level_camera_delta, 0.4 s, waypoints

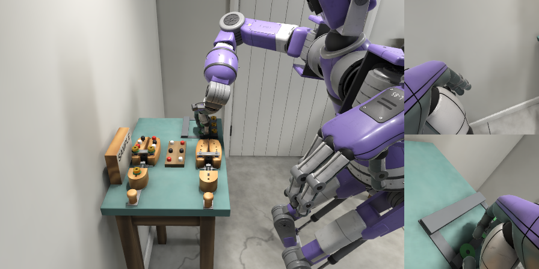R -1 554 935, 0 100 0, -37 0 93, 17, tips 17 23 106, 17 68 107, 6 44 73, -10 40 65. L 172 241 266, 0 100 0, 99 0 17, 96, tips 15 12 123, 21 -106 124, 4 -106 125, -13 -107 122. Base. Camera 573, 0 52 85, 100 0 0

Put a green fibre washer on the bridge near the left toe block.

R501502499500500500502t500500501i499504501m500500502r500500501 L500500500 B500500500
